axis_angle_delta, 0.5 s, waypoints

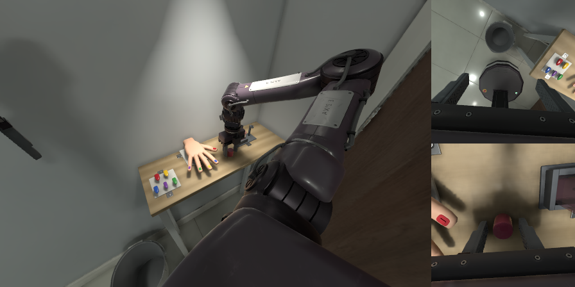R 310 -522 823, -1 0 -100, -42 -91 0, 50. L 512 19 1107, 0 0 -100, 0 -100 0, 110. Base. Head -57 41. Camera 100 -73 1310, 41 -62 -67, -83 -55 0

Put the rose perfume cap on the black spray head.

right position: 0.0 0.0 -0.2; rotation: 0.06 -0.99 0.09 0.7; gripper: 0.0
left position: 0.0 0.0 0.0; rotation: -0.71 -0.70 0.04 0.1
base: 0.0 0.0 0.0
head: 0.1 -0.1
